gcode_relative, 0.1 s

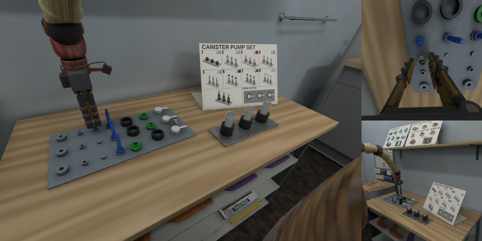R 692 326 59, 0 0 -100, -98 -19 0, 35. Base. Camera 156 201 397, 76 -29 -57, -32 -95 6

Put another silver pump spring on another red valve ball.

G91 G1 X0.0 Y0.0 Z0.0 A0.0 B0.0 C0.0 S16.6
